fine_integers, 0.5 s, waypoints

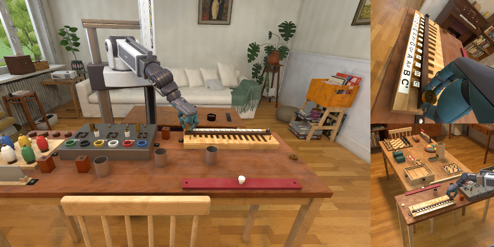R 624 214 67, 0 0 -100, 68 74 0, 19, tips 13 30 122, 24 64 123, 6 65 122, -8 30 73, -17 31 64. Base. Camera 1284 -46 426, -84 31 -44, 34 94 2
62363,21352,6680,-11411,-29252,61,1935,1274,3038,12155,2420,6410,12301,567,6535,12229,-810,3011,7341,-1653,3125,6449,0,0,0

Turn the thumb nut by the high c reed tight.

62437,21330,6799,-16517,-26804,22,362,1998,5531,11153,2182,4906,11896,562,5392,11784,-797,2818,6615,-1640,3019,5901,-19,-10,-1
